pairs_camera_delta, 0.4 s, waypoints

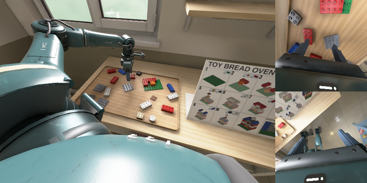R 438 87 145, 0 67 74, 77 48 -43, 110. L -53 -109 669, 0 68 74, -11 73 -67, 76. Base. Head 40 48. Camera 496, 0 -67 -74

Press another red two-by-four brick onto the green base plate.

R: position x=+0 y=+0 z=+0 | L: position x=-112 y=-5 z=+19 rotation rx=+0.0 ry=+9.7 rz=+10.5
